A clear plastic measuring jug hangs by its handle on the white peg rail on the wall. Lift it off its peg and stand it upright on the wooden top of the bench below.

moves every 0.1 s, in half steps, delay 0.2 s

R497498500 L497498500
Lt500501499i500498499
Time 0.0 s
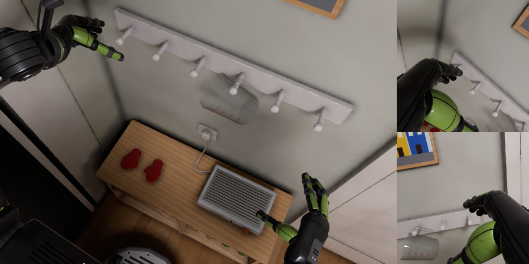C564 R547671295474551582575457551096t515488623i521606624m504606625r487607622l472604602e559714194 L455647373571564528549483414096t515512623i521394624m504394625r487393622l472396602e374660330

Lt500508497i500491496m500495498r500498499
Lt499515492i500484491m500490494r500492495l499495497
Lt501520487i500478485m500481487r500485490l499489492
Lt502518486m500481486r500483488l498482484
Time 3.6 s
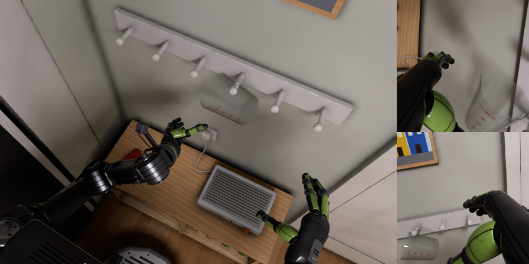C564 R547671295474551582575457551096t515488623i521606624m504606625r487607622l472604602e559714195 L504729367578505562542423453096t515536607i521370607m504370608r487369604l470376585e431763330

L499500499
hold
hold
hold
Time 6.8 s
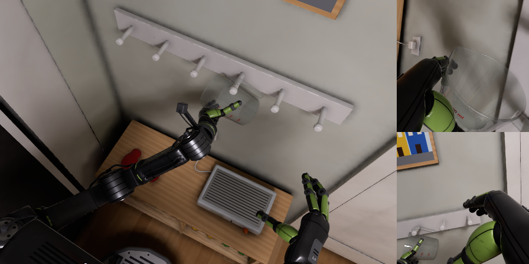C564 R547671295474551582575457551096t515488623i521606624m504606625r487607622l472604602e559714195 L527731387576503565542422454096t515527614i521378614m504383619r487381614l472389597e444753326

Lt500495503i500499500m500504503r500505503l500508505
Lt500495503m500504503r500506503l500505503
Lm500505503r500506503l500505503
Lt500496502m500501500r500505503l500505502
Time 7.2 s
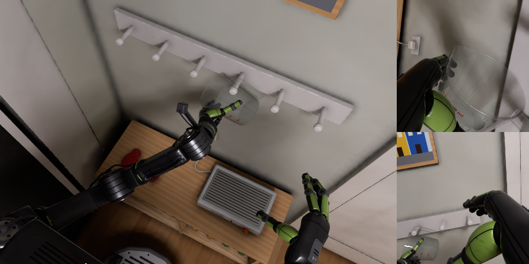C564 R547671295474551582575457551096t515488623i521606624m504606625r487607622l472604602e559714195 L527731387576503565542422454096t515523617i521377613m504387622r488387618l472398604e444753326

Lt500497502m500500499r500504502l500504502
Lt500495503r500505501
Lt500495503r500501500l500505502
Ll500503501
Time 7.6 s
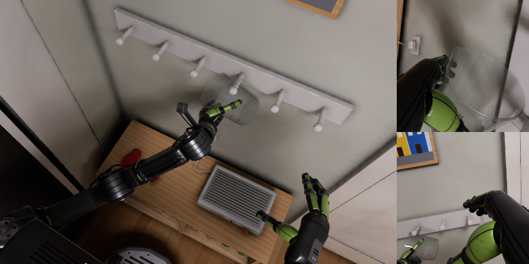C564 R547671295474551582575457551096t515488623i521606624m504606625r487607622l472604602e559714195 L527732387576503565542422454096t515518620i521377613m504388622r487393621l472404607e444753326

Lt500490502i500506503m500503501r500496498l500486492
Lt501478504i500511505m500507501
Lt501470504i500515506m500510502r500499499
Lt501475503m500511502r500502500
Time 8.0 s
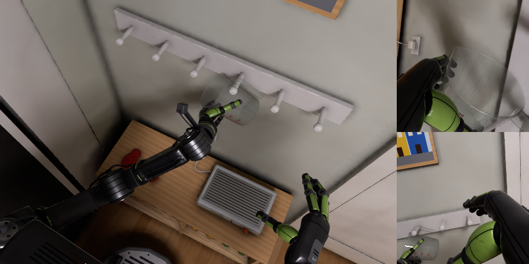C564 R547671295474551582575457551096t515488623i521606624m504606625r487607622l472604602e559714195 L527731387576503565542422454096t515512622i521379614m504388622r487390619l472395602e444753326

Lt501475503i500511505r501503501
Lm500511502
Li500509504
hold
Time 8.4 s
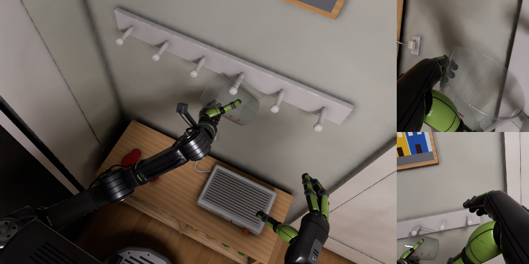C564 R547671295474551582575457551096t515488623i521606624m504606625r487607622l472604602e559714195 L527731386576503565542422454096t515511622i520382615m504389622r488391620l472391599e444753326

L493490498
L487482498
L486476494
L485478489
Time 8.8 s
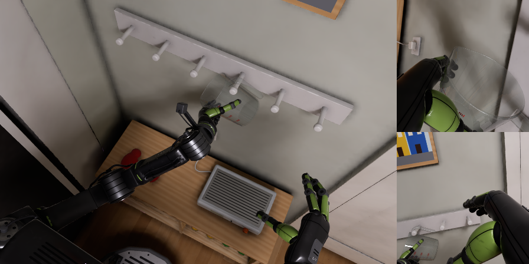C564 R547671295474551582575457551096t515488623i521606624m504606625r487607622l472604602e559714195 L526730386576503565543422454096t515511622i520382615m504389622r488391620l472391599e444753326

L484484480e496500504
Re497498497 L483490472e494506503
L479490462e496512496
Re501502501 L474490456e496516493
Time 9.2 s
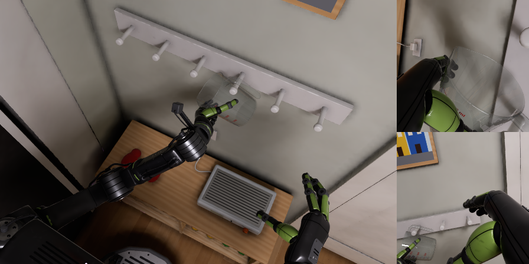C564 R547671295474551582575457551096t515488623i521606624m504606625r487607622l472604602e559713194 L523727382576503565542422454096t515511622i521382615m504389622r488391620l472391599e443754327

L470490446e495518491
L468492442i500508504m501512502r499502501e496518490
L470490444e499514490
L471490451e499512490
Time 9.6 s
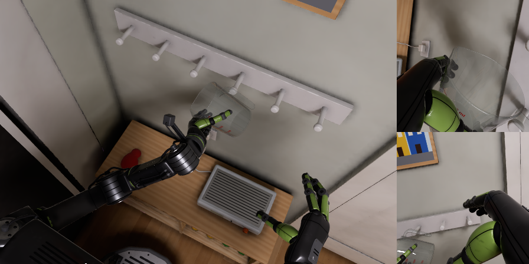C564 R547671295474551582575457551096t515488623i521606624m504606625r487607622l472604602e559714194 L517725371576503565542422454096t515511622i521382615m504389622r488391620l472391599e442758325

L479492462r499500500e500508492
L484494474
L489496485
hold
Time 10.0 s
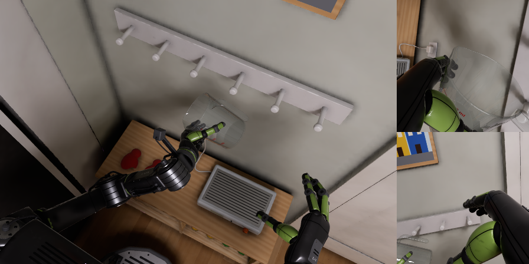C564 R547671295474551582575457551096t515488623i521606624m504606625r487607622l472604602e559713194 L513724363576503565542422454096t515511622i521382615m504389622r486391620l472391599e441760323

Lt501476503i500508504m500512502r501501500
hold
L496500498
L486520497r501502501
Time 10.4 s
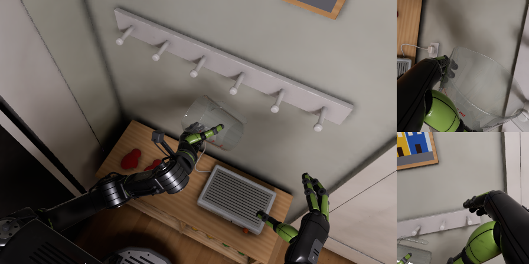C564 R547671295474551582575457551096t515488623i521606624m504606625r487607622l472604602e559713194 L513724362576503565542422454096t515511622i521381615m504389622r487391620l472391599e441760323

L475542496
L465558494
L461568496503500500500r501500500
L456580497507506505500
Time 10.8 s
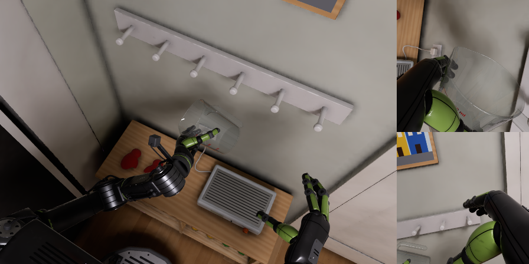C564 R547671295474551582575457551096t515488623i521606624m504606625r487607622l472604602e559713194 L508733361576503565542422454096t515511622i521381615m504389622r487391620l472391599e436768322

L453588497509514510500
L452588498514518515500
L455588498518522516500
L459586500518524516500i500507503r499501500
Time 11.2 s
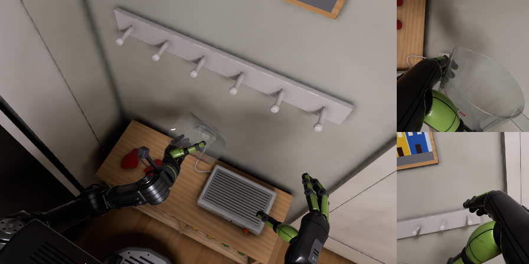C564 R547671295474551582575457551096t515488623i521606624m504606625r487607622l472604602e559713194 L499752360581504558543429445096t515511622i521381615m504389622r488391620l472391599e417782319

L460584501518524516500
L463580501518524516500e405526476
L466576501519522518500r500502501e418530453
L467576500519522518500e427524447
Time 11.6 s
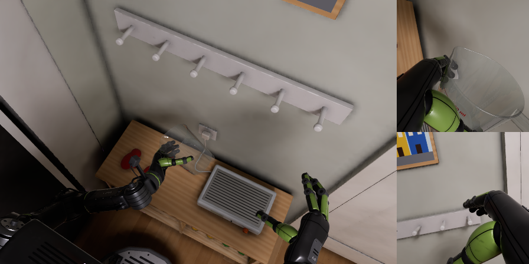C564 R547671295474551582575457551096t515488623i521606624m504606625r487607622l472604602e559713194 L491771360590509543540443428096t515511622i521381615m503389622r487391620l472391599e394789316

Re503502503 L469576502519524518500e431516455
L469576502518524516500i499507503m501513502r500501500e437510461
L472574502518522516500e445504467
L473576503519522518500
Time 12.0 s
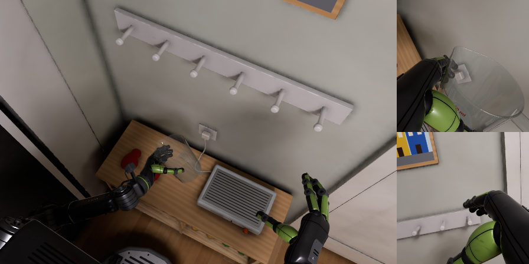C564 R547671295474551582575457551096t515488623i521606624m504606625r487607622l472604602e559714195 L485789359595517528532460414096t515511622i521382615m503389622r487391620l472391599e378793306

L474580505519522518500
L476584503518524516500i500506503r500502501
L477584502518524516500e469490507
Re503504506 L479588503519522518500e480492505
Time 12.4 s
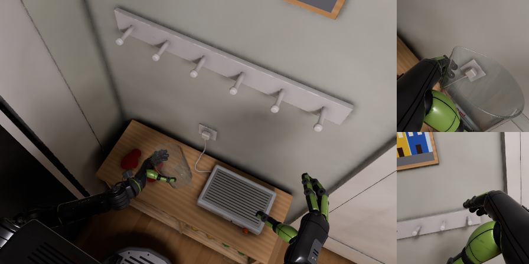C564 R547671295474551582575457551096t515488623i521606624m504606625r487607622l472604602e559713194 L480807359595527514520476405096t515511622i520382615m503389622r487391620l472391599e368791304

L480592505519522518500t501477503m501513503r500501500e492498497
L483592502518520516500e506506486
L486590502515518513500
L489586502514516512500
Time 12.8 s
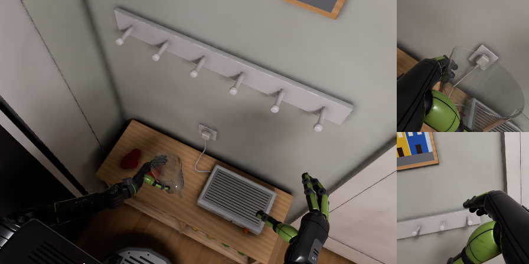C564 R547671295474551582575457551096t515488623i521606624m504606625r487607622l472604602e559714195 L476828359592539502505492400096t515511622i520382615m504389623r487391620l472391599e366791303

L491580502512514510500i500505503r500502501
L496566501508510509500
L497558500505508506500
L497544500r500501500
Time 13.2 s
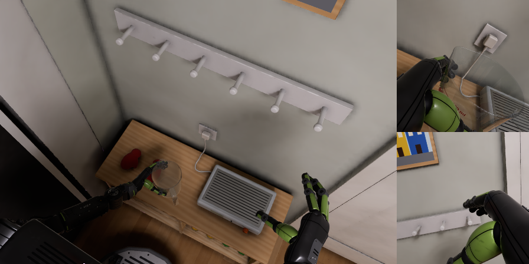C564 R547671295474551582575457551096t515488623i521606624m504606625r487607622l472604602e559714194 L474846359588546495494501400096t515511622i520381615m504389623r487391620l472391599e377796294

L496534498501500501500
L499516501
L499504501
Lr500502501
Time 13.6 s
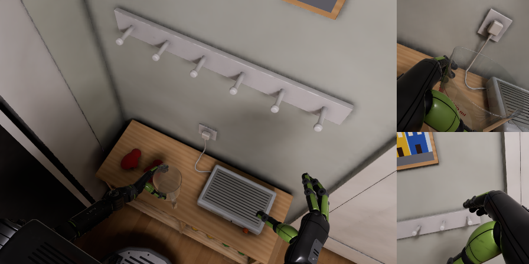C564 R547671295474551582575457551096t515488623i521606624m504606625r487607622l472604602e559714195 L474854358588548494492502400096t515511622i520381615m504389623r487391620l472391599e386798288

hold
hold
Lr500501500
hold
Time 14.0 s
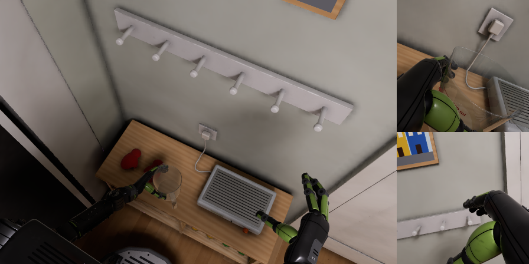C564 R547671295474551582575457551096t515488623i521606624m504606625r487607622l472604602e559714195 L474854358588548494492502400096t515511622i520381615m504389623r487391620l472391599e386798288

L500498503
hold
Lr500502501
hold
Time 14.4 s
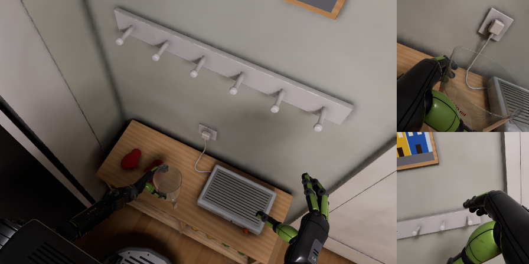C564 R547671295474551582575457551096t515488623i521606624m504606625r487607622l472604602e559714195 L474854359588548494492502400096t515511622i520381615m504389623r487391620l472391599e386798289

hold
L500502500i501505502m500514502r500501500
L500506500
L500508500
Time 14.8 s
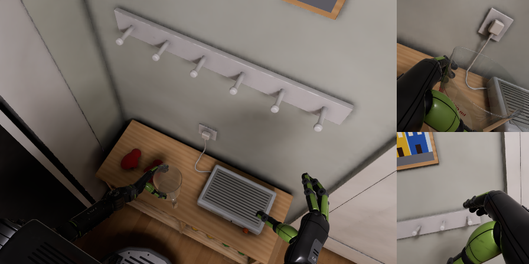C564 R547671295474551582575457551096t515488623i521606624m504606625r487607622l472604602e559714195 L474855359588548494492502400096t515511622i520381615m504389623r487391620l472391599e387798289

L497510500
L497510500r501503501
L499508501
L500510500
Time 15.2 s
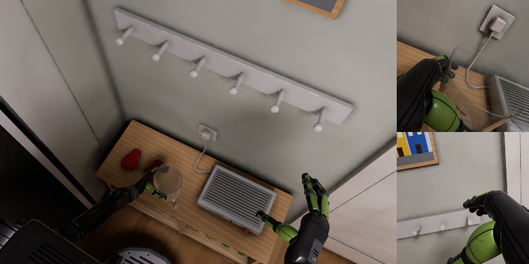C564 R547671295474551582575457551096t515488623i521606624m504606625r487607622l472604602e559714195 L474857359588548494492502400096t515511622i521381615m503389623r487391620l472391599e389798288

L500510500
L497508500i500504502m501514502r500501501
L499508501
L499510501
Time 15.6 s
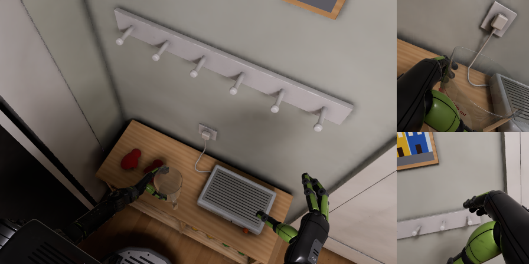C564 R547671295474551582575457551096t515488623i521606624m504606625r487607622l472604602e559714195 L474860359588548494492502400096t515511622i521381615m503389623r487391620l472391599e392798288

L500510500
L497510500
L497510500
L500510500
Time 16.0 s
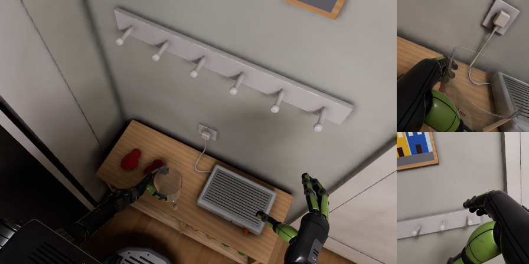C564 R547671295474551582575457551096t515488623i521606624m504606625r487607622l472604602e559714195 L474862359588548494492502400096t515511622i520381615m504389623r487391621l472391599e395797288

L500508500
L500508500
L497510500
L497496500
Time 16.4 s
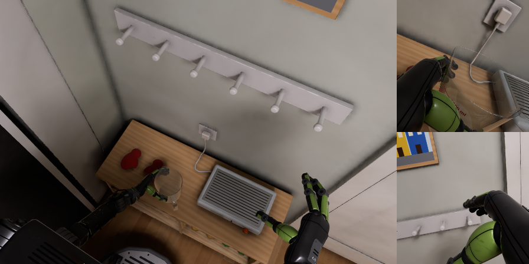C564 R547671295474551582575457551096t515488623i521606624m504606625r487607622l472604602e559714195 L474864359588548494492503400096t516511622i521382615m504389623r487391621l472391599e398797289

Lt498477503i500503502r500501500
hold
hold
hold
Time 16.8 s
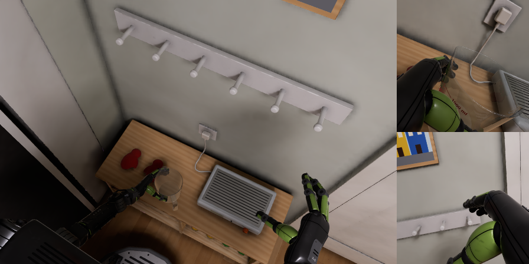C564 R547671295474551582575457551096t515488623i521606624m504606625r487607622l472604602e559714195 L474864359588548494492502400096t515511622i520381615m504389623r487391621l472391599e397797289

Lt499477503m499515503l500501500
L499500501t499485503i501502501m500510502
Lt500497501i500501501m500502501r500501500l500499500
Lt500502499i500498499m500499499r500498499l500497499
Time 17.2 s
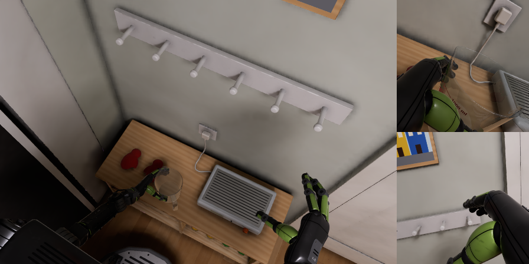C564 R547671295474551582575457551096t515488623i521606624m504606625r487607622l472604602e559714195 L474864359588548494492502400096t515511622i520381615m504388623r487391621l472392599e397797289

Lt500503498i500496497m500496497r500496498l500496497
Lt500505497i500493494m500492494r500491494l500493494
Lt501517490i501491492m500487489r500483488l499489490
L497498500t502518490i501493495m500490492
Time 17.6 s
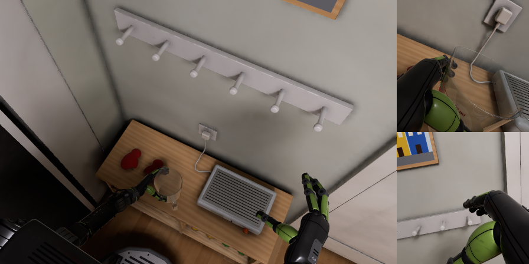C564 R547671295474551582575457551096t515488623i521606624m504606625r487607622l472604602e559714195 L474864359588548494492502400096t515515620i520377612m504385620r487387618l473389598e397797289

Lt501513491m500492494
Lt500504496i500502502m500497498l499496496
Lt499501498i500503503
L496498501
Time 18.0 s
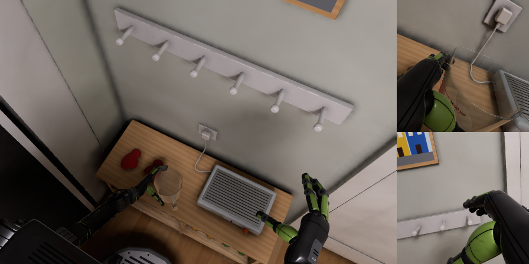C564 R547671295474551582575457551096t515488623i521606624m504606625r487607622l472604602e559714195 L474864359588548494492502400096t516532610i521371608m504373611r487373608l471379588e397797289

L483490502r501500500
L467482503
L455472501500498500500
L446464501500494500500
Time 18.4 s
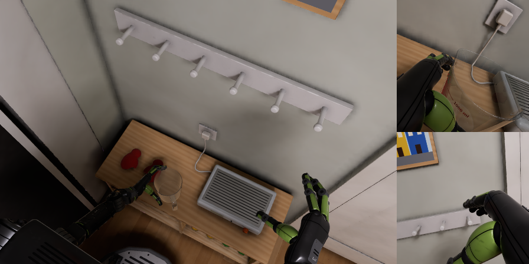C564 R547671295474551582575457551096t515488623i521606624m504606625r487607622l472604602e559714195 L470862359587548494492502400096t515533609i521373610m504373611r488373608l470378587e392798288

L439454499500488500500
L438448497499484499500
L446448495500480497500
L461454493501478499500
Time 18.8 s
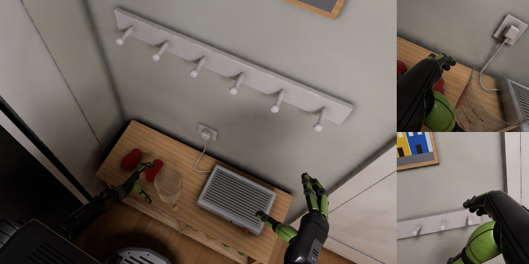C564 R547671295474551582575457551096t515488623i521606624m504606625r487607622l472604602e559714195 L458852359587549502501502400096t515533609i521373610m504373611r488373608l470378587e374796283

L473464495500480500500
L483474496499486499500
L492488500
hold
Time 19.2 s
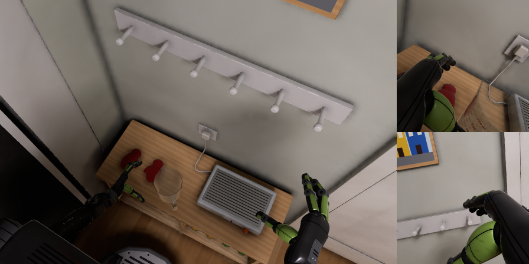C564 R547671294474551582575457551096t515488623i521606624m504606625r487607622l472604602e559714194 L451844358586548514515502401096t515533609i521373610m504373611r488373608l470378587e366795277

hold
hold
hold
hold
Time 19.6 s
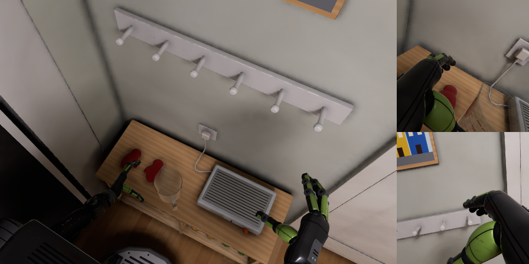C564 R547671295474551582575457551096t515488623i521606624m504606625r487607622l472604602e559714195 L451844358586548515516502401096t515533609i521373610m504373611r488373608l470378587e366795276

hold
hold
hold
hold
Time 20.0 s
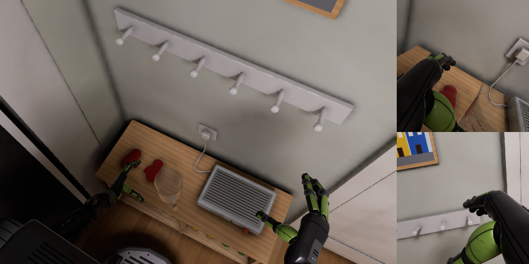C564 R547671294474551582575457551096t515488623i521606624m504606625r487607622l472604602e559714195 L451844358587548515516502401096t515533609i521373610m504373611r488373608l470378587e366795276

hold
hold
hold
hold
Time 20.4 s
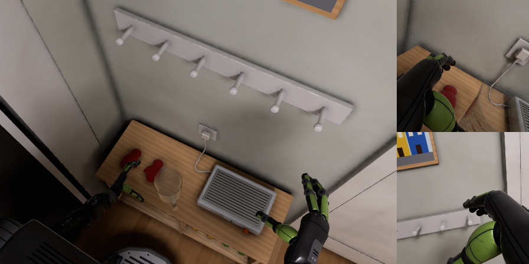C564 R547671294474551582575457551096t515488623i521606624m504606625r487607622l472604602e559714195 L451844358587548515516502401096t515533609i521373610m504373611r488373608l470378587e366795276

hold
hold
hold
hold
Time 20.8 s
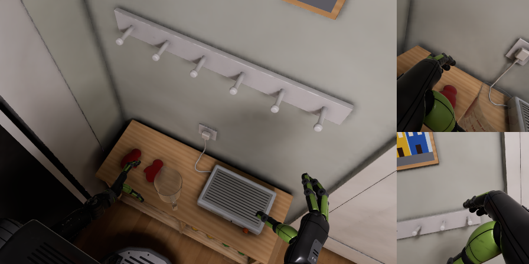C564 R547671294474551582575457551096t515488623i521606624m504606625r487607622l472604602e559714195 L451844358587548515516502401096t515533609i521373610m504373611r488373608l470378587e366795276

hold
